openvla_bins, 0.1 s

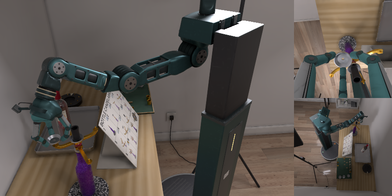R -319 135 836, 2 85 52, 50 -46 73, 45, tips 0 -31 152, 26 15 152, -27 16 152. Base. Camera 901, -2 -85 -52

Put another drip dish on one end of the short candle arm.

128 131 130 128 128 128 52 128 128 128 128 128 128 128 128 128 128 128 128
